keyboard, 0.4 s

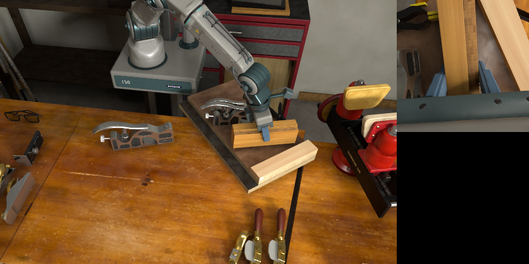R 206 785 753, 26 97 2, 12 -1 -99, 42. Camera 876, 0 72 69, 100 1 0

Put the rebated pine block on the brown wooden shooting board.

> d1 f14 x10
